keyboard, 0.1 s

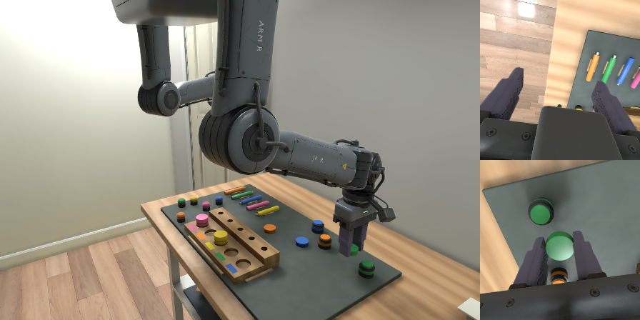R 266 451 662, 0 100 0, -85 0 -53, 35. L -39 307 1232, 0 100 0, 53 0 -85, 94. Base. Camera 527, 0 32 95, 100 1 0

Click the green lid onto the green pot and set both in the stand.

R> d10 s6 x35
